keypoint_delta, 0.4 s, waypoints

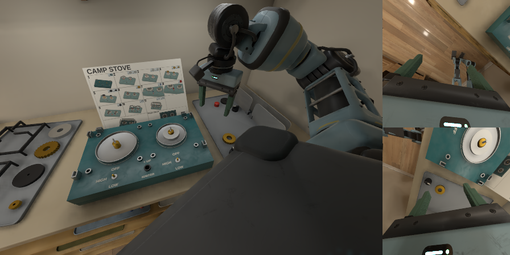R 74 253 339, 0 100 -1, -82 1 58, 80. L -429 230 -85, 0 100 0, 76 0 65, 110. Base. Head -41 46. Camera 474, 0 72 70, 100 0 0

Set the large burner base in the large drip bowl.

R498500499501500501501500501 L498501499501499501501500501 B512554390
